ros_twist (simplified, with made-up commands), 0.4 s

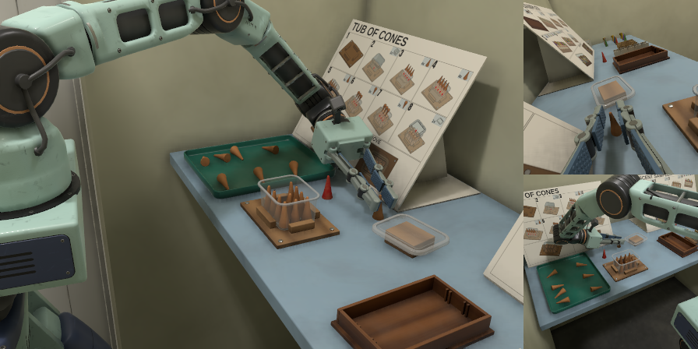R 583 79 41, 6 -94 -35, -100 -6 0, 22. Camera 128 -667 476, 28 86 -42, 95 -31 0

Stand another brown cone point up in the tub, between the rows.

twist: {linear: {x: 0.000, y: 0.000, z: 0.007}, angular: {x: 0.40, y: 0.02, z: 0.00}}
gripper: {position: 0.022}
